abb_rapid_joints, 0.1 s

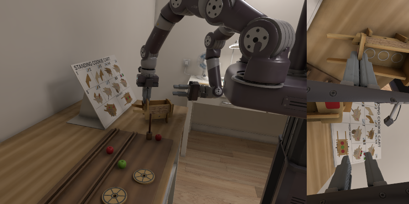R joints 46 68 46 90 -73 -98 59, 401 -236 122, 90 43 0, -6 12 99, 28. L joints -29 62 6 77 -1 36 155, 487 -49 102, 1 1 -100, -82 -58 -1, 6. Torso joints 856. Base. Camera 114 819 432, 34 -88 -33, -92 -38 7
T_ROB_R: MoveAbsJ [45.6,67.6,46.2,90.5,-72.7,-97.6,59.2], vmax, fine, tool0;
T_ROB_R: g_MoveTo 28.4;
T_ROB_L: MoveAbsJ [-29.2,61.6,5.8,76.6,-0.8,36.0,155.2], vmax, fine, tool0;
T_ROB_L: g_MoveTo 6.4;
Set_torso [856.4];
Set_base [0.0,0.0,0.0];

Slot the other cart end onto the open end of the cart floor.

T_ROB_R: MoveAbsJ [45.5,67.4,46.2,90.6,-72.6,-97.6,59.2], vmax, fine, tool0;
T_ROB_L: MoveAbsJ [-29.1,62.5,6.4,76.5,-0.5,34.8,155.0], vmax, fine, tool0;
T_ROB_L: g_MoveTo 5.0;
Set_base [0.0,0.1,0.0];
